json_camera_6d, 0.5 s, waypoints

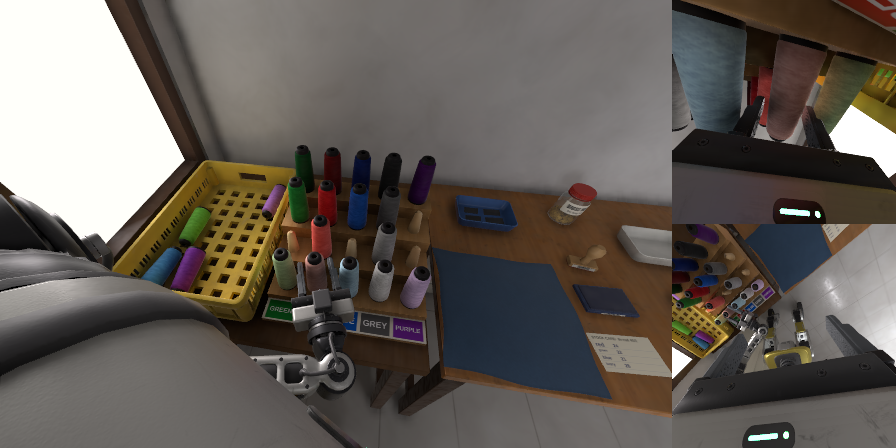R 260 -121 128, 0 67 74, 83 42 -37, 110. L -43 92 559, -19 -73 65, -98 14 -13, 54. Base. Head 34 48. Camera 585, 0 -67 -74
{"right": {"position": [0.260, -0.121, 0.128], "rotation": [0.559, -0.616, 0.555, 0.829, 0.416, -0.374], "gripper": 0.110}, "left": {"position": [-0.043, 0.092, 0.559], "rotation": [-0.004, 0.665, 0.747, -0.981, 0.142, -0.131], "gripper": 0.054}, "base": [0.000, 0.000, 0.000], "head": [0.593, 0.837]}

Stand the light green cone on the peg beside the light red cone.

{"right": {"position": [0.260, -0.121, 0.128], "rotation": [0.559, -0.616, 0.555, 0.829, 0.416, -0.374], "gripper": 0.110}, "left": {"position": [-0.055, 0.030, 0.514], "rotation": [0.149, 0.646, 0.749, -0.970, 0.242, -0.016], "gripper": 0.054}, "base": [0.000, 0.000, 0.000], "head": [0.592, 0.836]}
